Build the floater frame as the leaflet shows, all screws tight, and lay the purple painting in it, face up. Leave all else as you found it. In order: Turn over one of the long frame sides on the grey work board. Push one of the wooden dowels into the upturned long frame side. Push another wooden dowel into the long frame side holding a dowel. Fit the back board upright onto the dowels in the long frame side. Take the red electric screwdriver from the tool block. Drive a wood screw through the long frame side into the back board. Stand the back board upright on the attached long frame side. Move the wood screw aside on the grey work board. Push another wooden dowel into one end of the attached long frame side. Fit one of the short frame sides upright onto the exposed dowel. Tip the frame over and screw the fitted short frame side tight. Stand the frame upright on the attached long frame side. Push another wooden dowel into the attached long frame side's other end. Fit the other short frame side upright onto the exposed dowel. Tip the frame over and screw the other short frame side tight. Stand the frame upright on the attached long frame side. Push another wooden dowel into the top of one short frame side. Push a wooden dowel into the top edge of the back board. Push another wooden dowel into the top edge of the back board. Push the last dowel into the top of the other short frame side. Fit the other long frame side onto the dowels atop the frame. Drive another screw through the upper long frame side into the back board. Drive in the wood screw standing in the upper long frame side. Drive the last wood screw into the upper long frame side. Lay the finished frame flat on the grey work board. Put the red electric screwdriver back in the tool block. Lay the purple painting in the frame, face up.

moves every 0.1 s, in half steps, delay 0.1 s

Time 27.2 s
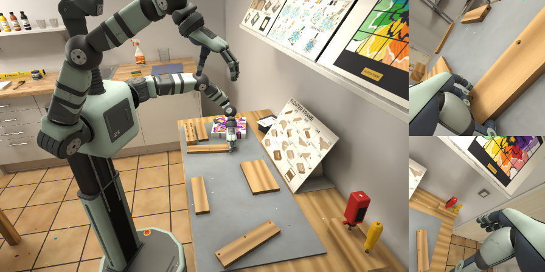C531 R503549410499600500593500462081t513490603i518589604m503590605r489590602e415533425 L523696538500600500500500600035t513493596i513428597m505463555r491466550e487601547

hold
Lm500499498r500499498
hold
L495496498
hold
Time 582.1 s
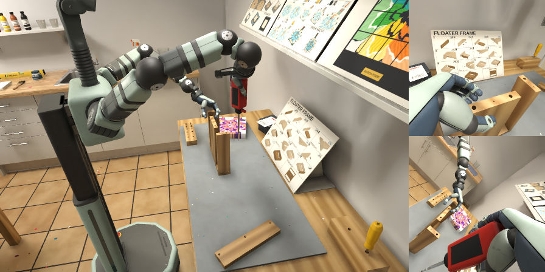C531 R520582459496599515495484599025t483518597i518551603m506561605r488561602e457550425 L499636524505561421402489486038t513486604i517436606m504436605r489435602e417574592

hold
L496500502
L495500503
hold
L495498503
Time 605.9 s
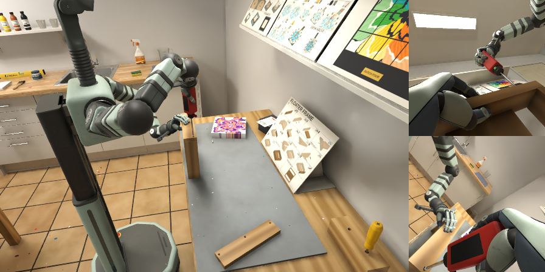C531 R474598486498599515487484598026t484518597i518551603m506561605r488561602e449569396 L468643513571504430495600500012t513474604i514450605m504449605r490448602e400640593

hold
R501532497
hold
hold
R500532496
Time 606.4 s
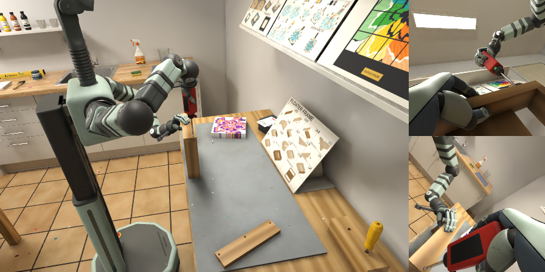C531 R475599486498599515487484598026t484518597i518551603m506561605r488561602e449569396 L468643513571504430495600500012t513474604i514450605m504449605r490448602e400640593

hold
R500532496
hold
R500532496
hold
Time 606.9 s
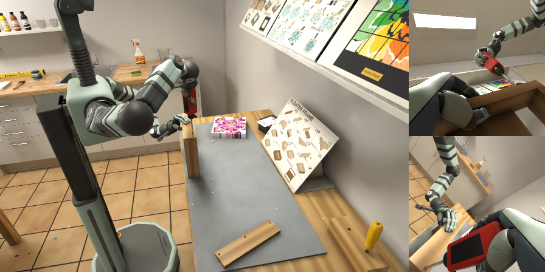C531 R475599486498599516487484598025t483518597i518551603m506561605r488561602e449570396 L468643513571504430495600500012t513474604i514450605m504449605r490448602e400640593

hold
R500532496
hold
hold
hold
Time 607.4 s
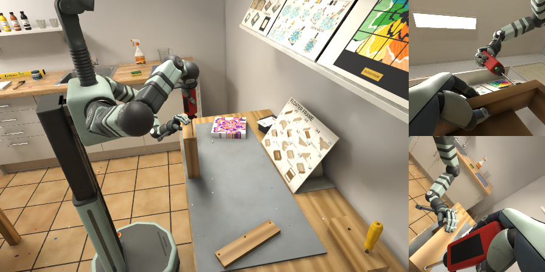C531 R475600486498599516487484598026t483518597i518551603m506561605r488561602e449570396 L469643513571504430495600500012t512474604i514450605m504449605r490448602e400640593

hold
R500532496
Lt505466482i503519491m499511495r500504499
R498532496
hold
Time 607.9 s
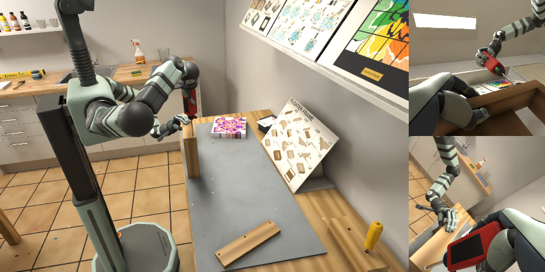C531 R475600486498599516486484598025t483518597i518551603m506561605r488561602e449570396 L469643513571504430495600500012t512474604i514450605m504449605r490448602e400640593

R501532497 Lt506466482m501509496
R501532497
hold
hold
R500532496
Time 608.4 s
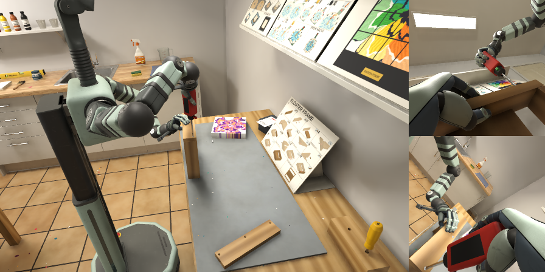C531 R474600486498599516486484598025t483518596i518550603m506561605r488561602e449570396 L469643513571504430495600500012t512474604i514450605m503449605r490448602e400640593

hold
hold
R501534497
hold
hold
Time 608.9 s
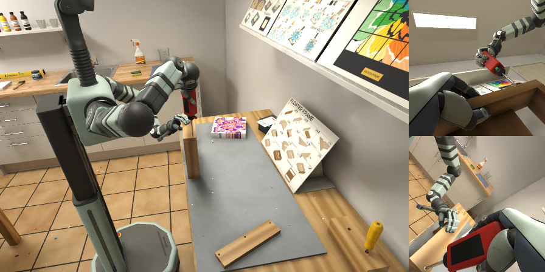C531 R474600486498599516485484598025t483518596i518550603m506561604r488561602e449570396 L469643513571504430495600500012t512474604i514450605m503449605r490448602e400640593

R500528496
R500524496
R500516496
R500508496
R498492496
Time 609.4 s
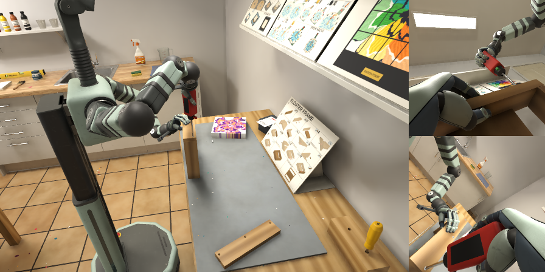C531 R475600486497599515486484598025t483518596i518550603m506561604r488561602e449570396 L469643513571504430495600500012t512474604i514450605m503449605r490448602e400640593

R496476497
R496466500
R494466501
R494478501
hold
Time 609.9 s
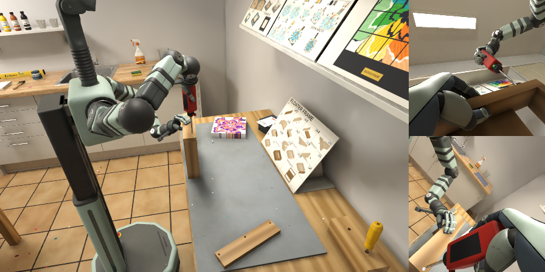C531 R475595486496599515488485598027t486517598i518552604m505561605r488560602e449568397 L469643513571504430494600500012t512474604i514450605m503449605r490448602e400640594

hold
R497498499t528548479i499478489
R501498497 L500498500r499505498
R518492488 L514496501499500510500
R540486476500502500500 L535492502499500519500
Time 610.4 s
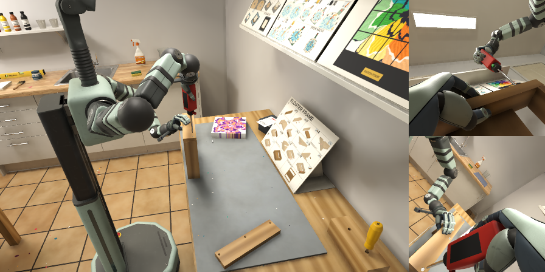C531 R475594485496599515488485598027t485517598i517552604m505561605r488560602e449567397 L469643513571504429494600500012t512474604i514450605m503449605r490448602e400640593

R561480462500504500500 L554490503497500529500
R576478455499504498500 L565490503498500535500
R579476453499504498500 L570496503498500538500
R577476454499504498500 L568502504498500538500
R577474454499504498500t528548480 L566506505498500538500t505466482r501503499
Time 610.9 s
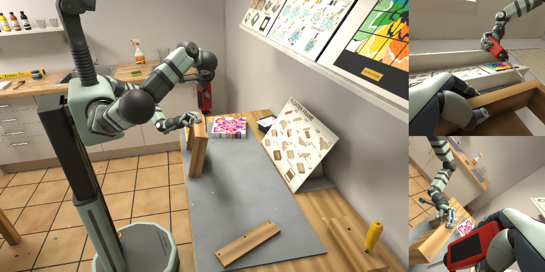C531 R492590476496599515491485598027t485517597i517552603m505561605r488561602e450562401 L483642514568521429470595499012t512474604i514450605m503449605r489449602e405634595

R577474454499504498500 L566510505498500538500e526478493
R577474454499504498500 L566516505498498538500
R577474454499504498500 L566520508496498539500
R564478463498504496500 L563524507496498539500
R545482474 L561528508498500538500
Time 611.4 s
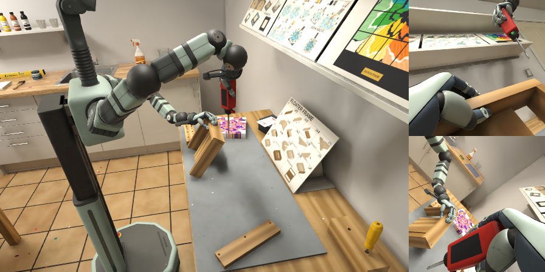C531 R513584463497599515495485599027t484518597i517552603m505561605r487561602e454551418 L502646515557540429440580496012t512474604i514450605m503449605r489449602e412627593

R519488485t527547480 L558530507497500536500
L554532507497498536500
R493496499 L545536508498496538500
L536540508498496538500
L530546509498498538500
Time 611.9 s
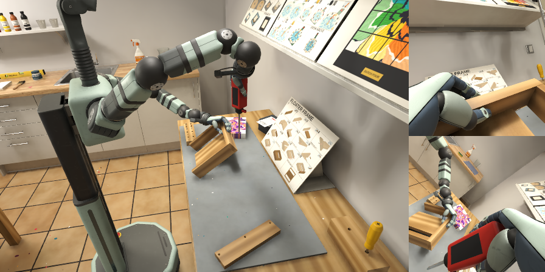C531 R520582459498599514495486599027t484518597i517552603m505561605r487561602e456549425 L517656516542555428417555494012t512474604i514450605m503449605r489448602e420623586

L523552508497498536500
L513554507497496536500
L503556505498496538500
L489558506496498539500
L478558505497498536500e507514471
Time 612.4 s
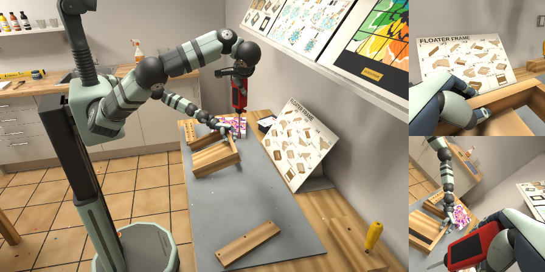C531 R521583459498599514495486599027t484518597i517552603m505561605r487561602e456549425 L523671518523564427403524491012t512474604i514450605m503449605r489448602e426622577

Rt526547481 L460556501496496531500
L444544498496498527500
L430530497499498519500
L424516493499500512500
L431510494499500507500
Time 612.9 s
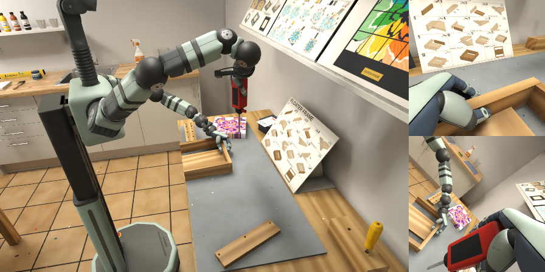C531 R521582459498599514495486599027t484518597i517552603m505561605r487561602e456549425 L512685518508566425401498488012t512474604i514450605m503449605r489448602e424625578

L448504496498500505500
R496498500 L471502497
L488498499
hold
hold
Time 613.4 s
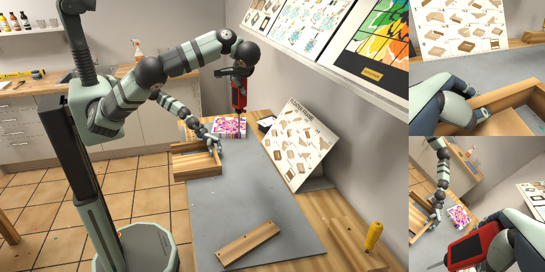C531 R520583459498599514495486599027t484518597i517552603m505561605r487561602e457550425 L502687517505566425401494488012t512474604i514450605m503449605r489448602e419625585

Rt525547481i500478488m499484494
hold
R491494500
R489494501i498480490
hold
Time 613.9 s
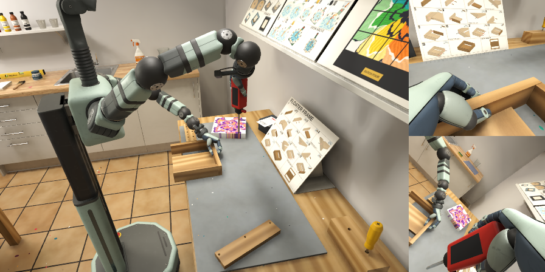C531 R520582459498599514495486599026t483518597i519551603m506561605r488561602e456549425 L502687517505566425401494488012t512474604i514450605m503449605r489448602e419625585

R492496502
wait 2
L496500500t503477491i502515494m500506498r500502499
Lt501494498i501503499m500502499r500501500
L494498501t500501500i500499500m500499500r500499500
hold
Lt500501500i499500500m500499500r500499500
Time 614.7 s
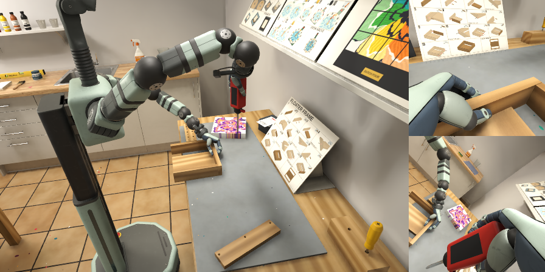C531 R520582459498599514495486599025t484518597i520550603m506561605r488561602e456549424 L502687517505566425401494488015t512475604i514448605m503448605r489447602e419625585

Li499500500r500499500
Lt500503500i499497500m500497500r500496500
Lt500507500i501492500m500492500r500492499
Lt500508500i501488499m501489499r500491500
Rt524546481r503492498 Li503493500m501493500
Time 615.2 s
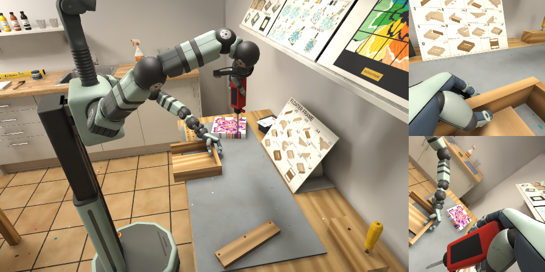C531 R520582459498599514495486599025t484518597i520550603m506561605r488561602e456549424 L501687517505566425401494488022t512478604i513444605m502444605r489443602e419625585

Li503497500m501498500
L498488513
L496472530m500501500
L493452538501500493500t501502500i501499500m500498500r501498500
L491438534500500484500e478480539
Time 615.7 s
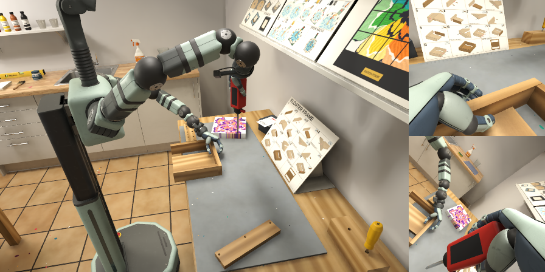C531 R520582459498599514495486599025t483518597i520550603m506561605r489561602e456549424 L501685519505566425401494488034t512484604i517437605m504437605r489437602e419624588

L481440519502502474500e469492539
L463454507504502469500i500499500
L443474495503502464500
L428488493502500462500
L418498492502500462500
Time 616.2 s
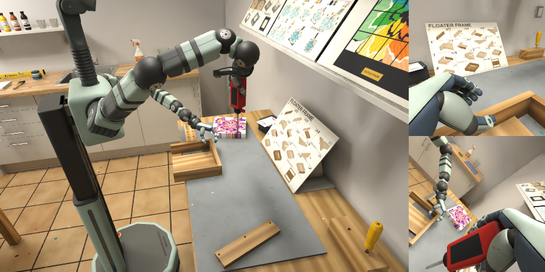C531 R520582459498599514495486599025t483518597i520550603m506561605r489561602e456549424 L495673523519565426402517490038t513486604i518436605m504435605r490435602e409622599

L417500493502502462500
L417502493502502462500e439548510
L418502492501500461500
L418502492501500461500
L418500492502502462500
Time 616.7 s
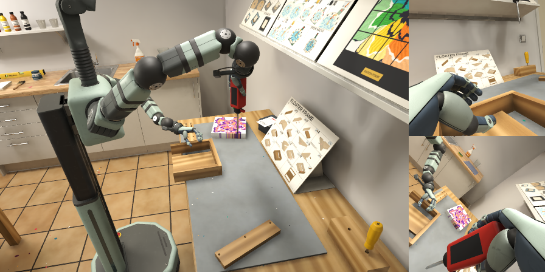C531 R520582459498599514495486599025t483518597i520550603m506561605r489561602e456549424 L475672522539557428413549491038t513486604i517435605m504435605r490435602e394633604

L418500492502502462500
L418502492502500462500
L420504491502500462500
L423506492504502461500
L432514491504502461500e465538478
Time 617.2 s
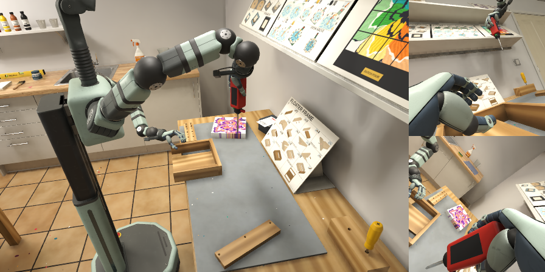C531 R520582459498599514495486599025t483518597i520550603m506561605r489561602e456549425 L455672520556543429434575493038t513486604i517435605m504435605r490435602e382642602

L442524493502502462500
L457538496501500463500
L470552498502500462500
L482562496502502462500e484562420
L492568498502502462500e476570397
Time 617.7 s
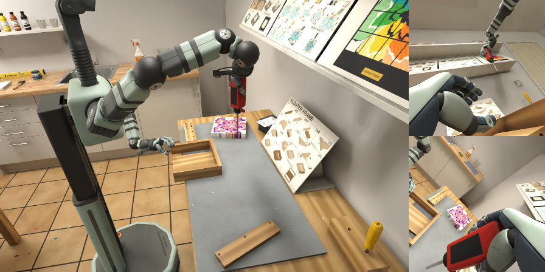C531 R519582459498599514495486599025t483518597i520550603m506561605r489561602e456550425 L442680519567523430463593496038t513486604i517435605m504435605r490435602e375653593

L497566499503500467500e472566381
L497556499505500475500e477552381
L494540501503500485500e487530412
L495520503e495512457
hold
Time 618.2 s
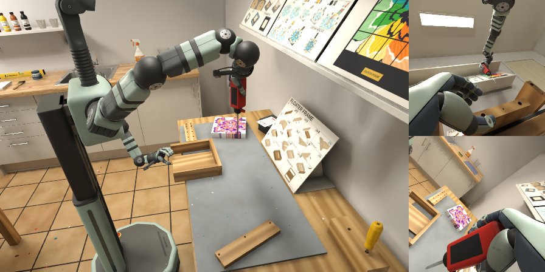C531 R520582459498599514495486599025t483518597i520550603m506561605r489561602e456549425 L441694518570507429489599499038t513486604i517435605m504435605r490435602e369667565

hold
hold
hold
hold
L499498498
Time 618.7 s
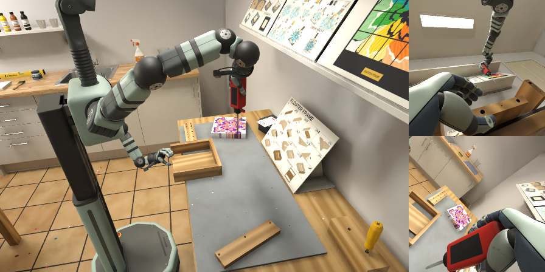C531 R520582459498599514495486599025t483518597i520550603m506561605r489561602e457549425 L441695518570507429489599499038t513486604i517435605m504435605r490435602e369668564

hold
hold
hold
Rt526546482i497480490m499484494 L503500494
L510500485
L520498478
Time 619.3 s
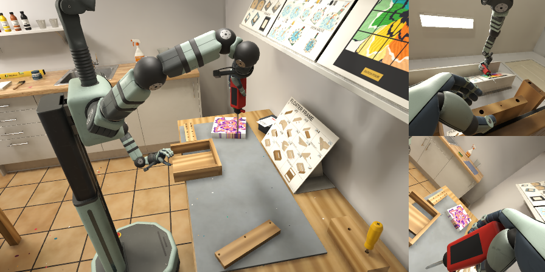C531 R520582459498599514495486599025t483518597i519550603m507561605r489561602e457549425 L442695517570507429489599499038t513486604i517435605m504435605r490435602e369668564

Rm497485495 L523500476502498499500
L524500473
L522500474t500499500i500501500m500502500r500502500
L518498479t500496500i500504500m500505500r500505500
L512498484
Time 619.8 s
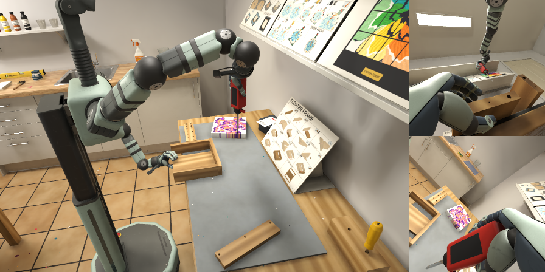C531 R520582459498599514495486599026t484518597i518551603m507561605r489561602e457549425 L448695511571507430489599499038t513486604i517435605m504435605r490435602e375668558

L506498490t500496500i500504500m500505500r500505500
L501500497t500497500i500504500m500505500r500505500
Lt500497500i500504500m500505500r500505500
Lt500497500i500504500m500505500r500505500
L496498502499500498500t499497500i500504500m500505500r500506500
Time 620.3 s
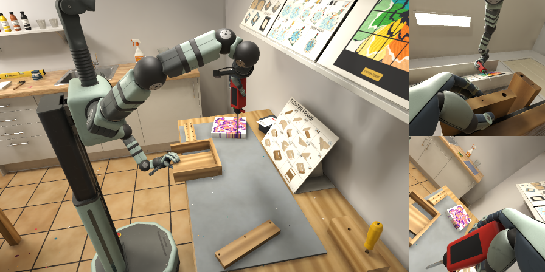C531 R520582459498599514495486599026t484518597i518551603m507561605r489561602e456549425 L450695508571507430489599499026t513481604i517442605m504443605r490443602e376668556

Lt499497500i500504500m500505500r500506500
Lt500497500i500504500m500505500r500506500
Lt500497500i500504500m500501500r500500499
Lt500501500i500504500r500500499
Li500504500m500499499
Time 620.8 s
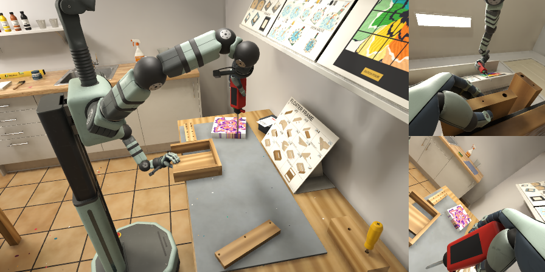C531 R520582459498599514495486599026t484518597i518551603m507561605r489561602e456549425 L450695508571506430490600499017t512478604i517448605m504448606r490448603e376669555

hold
Lt501486497i500506498m500505499r500502499
Lt503473491i499513494m500509497r500504499
Lt504465484i499519491m500512496r500505498
Lm501511495
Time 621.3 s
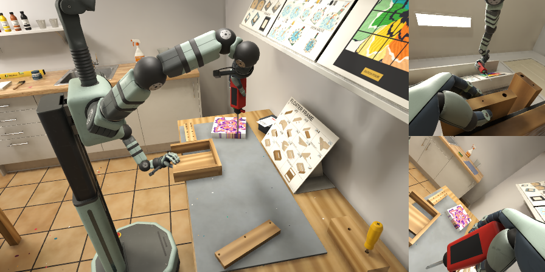C531 R520582459498599514495486599026t484518597i518551603m507561605r489561602e457549425 L450695508571506430490599499014t512476604i517450605m503449605r490448602e376669555

Li499519491m501512495r501506498
Lr501505498
hold
Lt504467483
hold
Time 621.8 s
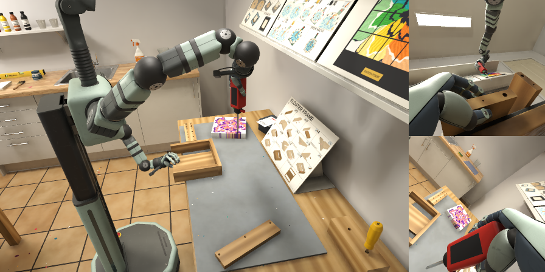C531 R520582459498599514495486599026t484518597i518551603m507561605r489561602e456549425 L450695509571506430490599499012t513475604i522451605m504449605r490448602e376669555

Rt524546481r501492499
hold
L500490500499500503500
L502470499498500513500
Rt525546482r502491498 L504450498496500522500t505466483i495518491r500504499
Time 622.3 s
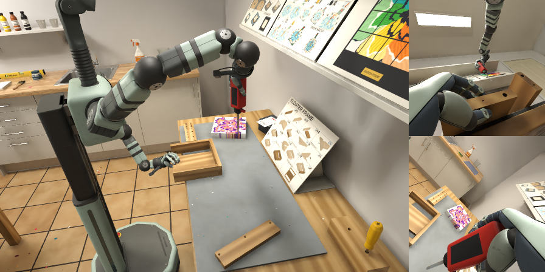C531 R520582459498599514495486599025t483518596i518551603m506561605r488561602e456549425 L450695508571507430489599499012t513476604i522452605m504450605r490449602e376668556

L504436500495500532500
L509428500495500537500
L513426500496500539500i500517492e519446594
L520424498493502538500
L524424498493502538500
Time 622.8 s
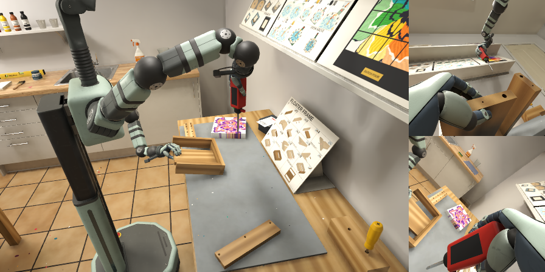C531 R520582459498599514495486599025t483518597i518551603m506561605r488561602e456549425 L454680508567524430462592496012t511476604i516452604m504450605r490449602e383657584

L529428498493502538500
L533430498493502538500
L537434501493502538500
L542438502495502537500
L547440502495502537500t506465482i497517492e538446525
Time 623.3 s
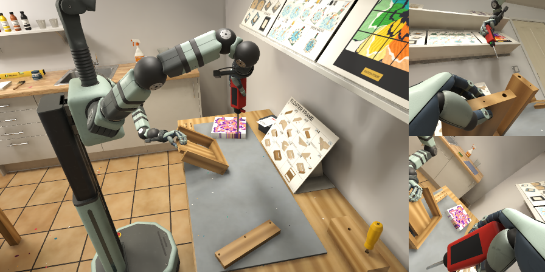C531 R520582459498599514495486599025t483518597i518551603m506561605r488561602e456549425 L462664507554542427433573492012t513476604i520452604m504451605r490450601e389644597

L548446501496502539500
L554450503496502539500
L557454505496500539500
L561462508496500539500
L564466509496502539500e551428498
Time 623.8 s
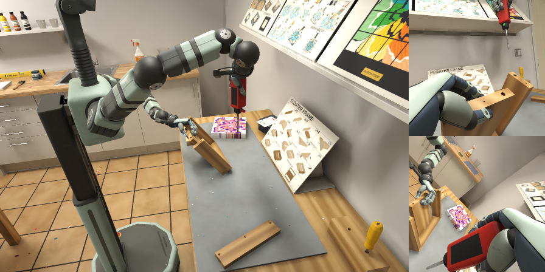C531 R520582459498599514495486599025t483518597i518551603m506561605r488561602e456549424 L476651508537555425412546490012t514476604i518452605m504451605r490451601e402627602

L567470510494502540500
L567476510494500540500
L567480510497500540500
L569484510497500540500t503464482
L564488509495500537500
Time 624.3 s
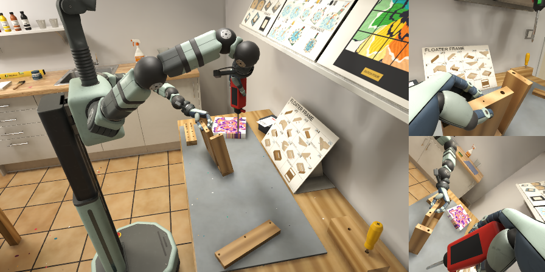C531 R520582459498599514495486599025t483518597i518551603m506561605r488561602e456549424 L494644510518561423402513488012t515476604i518451605m504451605r490452601e415610598

L552492508496500530500
L536492508497500520500
L514494506499500510500
hold
Lt503465482m500511494r500501500
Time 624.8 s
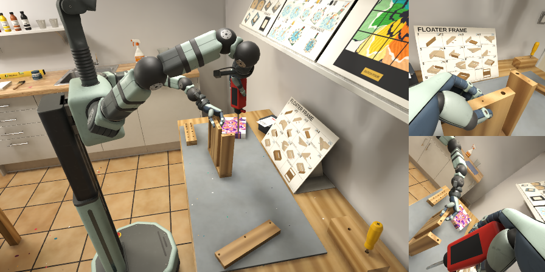C531 R520582459498599514495486599025t483518597i518551603m506561605r488561602e456549424 L506643511503561421401490488012t514475604i518451605m504451605r490451601e423603589

hold
hold
Lt503469486i499516493m501509495
Lt501486496i499507498m501504498r500501500
Lt500501500i500499500m501500500r500499500
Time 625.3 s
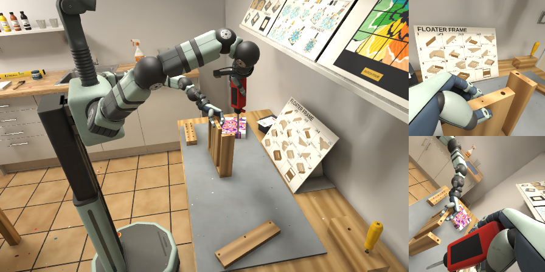C531 R520582459498599514495486599025t483518597i518551603m506561605r488561602e456549424 L506643511503561421401490488012t513475604i518451605m502451605r490451602e424603589

Lm500499500
hold
Lt500499500i500499500m500499500r500498500
L497500504t501501499i500497500m500497500r500497500
Lt501504499i500494500m500493500r500493500
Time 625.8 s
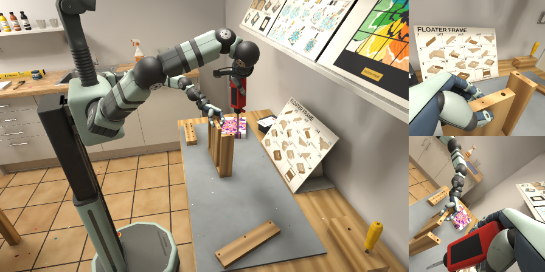C531 R520582459498599514495486599025t483518597i518551603m506561605r488561602e456549424 L506643511503561421401490488017t513479605i518449605m503450605r490449602e424603589

Lt500506499i500490500m500490500r500490500
Lt500506500i500491500m500490500r500491500
Lt499504500
hold
L495498503t500499500r500499501
